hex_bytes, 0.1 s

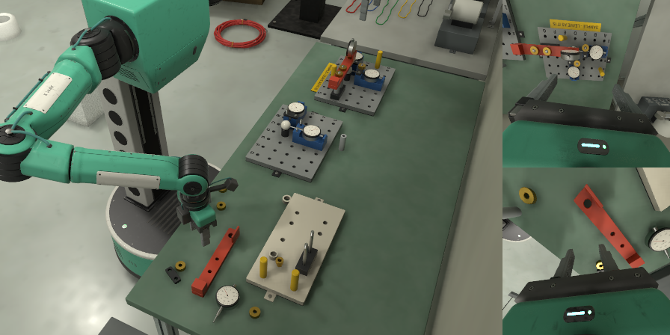R -131 969 739, 0 100 0, 54 0 -84, 49. L 392 755 1498, 0 100 0, 53 0 85, 110. Base. Camera 1028, 0 71 71, 100 0 0

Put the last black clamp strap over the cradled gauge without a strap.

7728357FF8017FF7E3656800800800800800800000800800800
